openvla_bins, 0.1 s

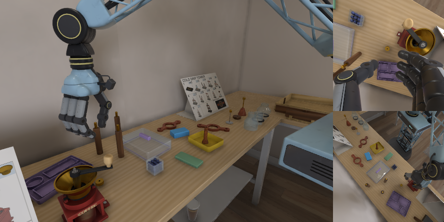R -230 46 556, 1 94 34, -44 31 -84, 45, tips 0 -37 176, 30 31 178, 0 31 178, -30 31 178. Camera 467, -1 -94 -34

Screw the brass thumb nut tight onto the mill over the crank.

127 130 130 128 96 116 74 128 130 128 128 128 129 128 128 128 128 128 128
